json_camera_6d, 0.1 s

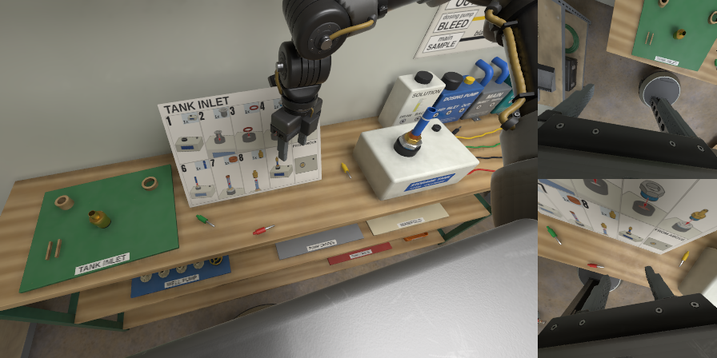R 57 -76 576, -1 58 82, 70 -58 42, 60. L -601 101 247, 0 57 82, 95 -24 17, 110. Base. Camera 642, 0 -57 -82
{"right": {"position": [0.057, -0.076, 0.576], "rotation": [-0.717, -0.574, 0.397, 0.697, -0.583, 0.416], "gripper": 0.060}, "left": {"position": [-0.601, 0.101, 0.247], "rotation": [-0.297, -0.782, 0.548, 0.955, -0.243, 0.170], "gripper": 0.110}, "base": [0.000, 0.000, 0.000]}

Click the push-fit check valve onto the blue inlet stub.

{"right": {"position": [0.057, -0.076, 0.576], "rotation": [-0.717, -0.573, 0.397, 0.698, -0.584, 0.416], "gripper": 0.060}, "left": {"position": [-0.601, 0.102, 0.246], "rotation": [-0.297, -0.782, 0.547, 0.955, -0.243, 0.170], "gripper": 0.110}, "base": [0.000, 0.000, 0.109]}
